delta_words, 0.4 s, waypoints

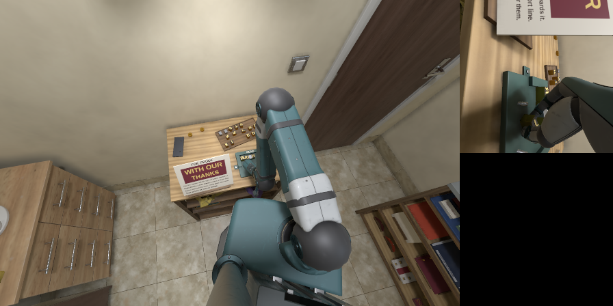R 127 919 383, 36 84 39, -75 2 66, 8, tips 15 30 124, 16 60 125, 7 45 62. Base. Head 14 63. Camera 950, 0 89 45, 100 0 0

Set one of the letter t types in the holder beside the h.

R right 1 up 4 away 1 tipnear 8 cw 12 tipleft 9 open 12t500493500i499510500m499499509 B500500500 E499500
